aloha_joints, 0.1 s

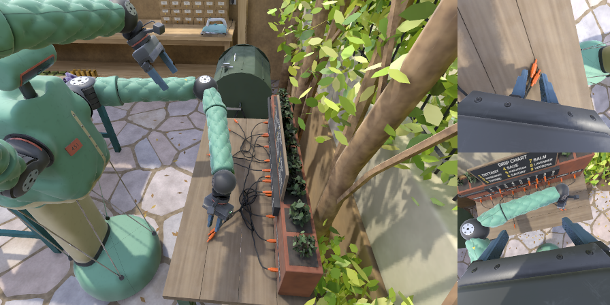R joints 154 26 -109 118 -64 74 84, 555 32 1381, 50 0 -87, 1 -100 0, 110. L joints 90 14 -103 93 105 -62 -47, 705 -193 871, -19 -31 -93, -86 51 1, 26. Torso joints 634. Base. Camera 817 -718 1761, -7 73 -68, 100 8 -1
[1.579, 0.253, -1.790, 1.627, 1.838, -1.088, -0.822, 0.23, 2.692, 0.446, -1.908, 2.067, -1.122, 1.283, 1.459, 1.00, 0.634, 0.000, 0.000, 0.000]

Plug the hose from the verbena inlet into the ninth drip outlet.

[1.568, 0.221, -1.792, 1.604, 1.852, -1.111, -0.935, 0.23, 2.692, 0.445, -1.907, 2.066, -1.121, 1.284, 1.458, 1.00, 0.632, 0.000, 0.000, 0.000]
